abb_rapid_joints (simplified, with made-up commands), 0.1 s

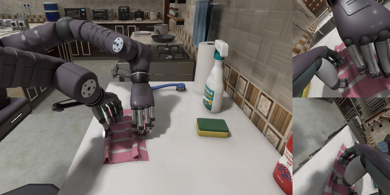R joints 25 49 54 113 -52 26 -42, 585 20 926, 27 4 -96, -7 100 3, 46, tips 15 11 140, 21 72 140, 4 72 141, -13 73 136, -27 75 121. L joints 21 64 59 78 -43 56 -50, 678 23 925, 1 0 -100, -7 100 0, 46, tips 15 -11 139, 21 -72 140, 4 -72 140, -12 -73 136, -27 -75 121. Torso joints 537. Camera 713 -488 1306, -1 88 -47, 100 0 -1
T_ROB_R: MoveAbsJ [25.4,48.8,54.5,113.2,-52.3,26.2,-42.5], v10, fine, tool0;
T_ROB_R: g_MoveTo 46.0;
T_ROB_R: Set_thumb [14.6,11.1,139.5];
T_ROB_R: Set_index [21.1,71.9,140.2];
T_ROB_R: Set_middle [4.1,72.2,140.8];
T_ROB_R: Set_ring [-12.8,72.7,135.6];
T_ROB_R: Set_little [-27.3,75.3,120.6];
T_ROB_L: MoveAbsJ [21.2,64.5,59.5,77.8,-43.5,55.9,-49.7], v10, fine, tool0;
T_ROB_L: g_MoveTo 45.9;
T_ROB_L: Set_thumb [14.5,-11.1,139.2];
T_ROB_L: Set_index [20.7,-71.7,140.2];
T_ROB_L: Set_middle [4.3,-72.4,140.0];
T_ROB_L: Set_ring [-12.3,-73.2,136.2];
T_ROB_L: Set_little [-27.4,-75.5,120.6];
Set_torso [537.3];

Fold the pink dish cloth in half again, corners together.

T_ROB_R: MoveAbsJ [25.7,49.2,54.5,113.0,-52.2,26.3,-42.9], v30, fine, tool0;
T_ROB_R: g_MoveTo 39.8;
T_ROB_R: Set_thumb [14.6,18.1,139.5];
T_ROB_R: Set_index [21.1,67.9,140.2];
T_ROB_R: Set_middle [4.1,67.2,140.8];
T_ROB_R: Set_ring [-12.8,67.7,135.6];
T_ROB_R: Set_little [-27.3,70.3,120.6];
T_ROB_L: MoveAbsJ [21.3,64.7,59.4,77.7,-43.5,56.0,-49.9], v30, fine, tool0;
T_ROB_L: g_MoveTo 41.4;
T_ROB_L: Set_thumb [15.5,-16.1,139.2];
T_ROB_L: Set_index [20.7,-67.7,140.1];
T_ROB_L: Set_middle [4.3,-68.4,140.0];
T_ROB_L: Set_ring [-12.3,-68.2,136.2];
T_ROB_L: Set_little [-27.4,-70.5,120.6];
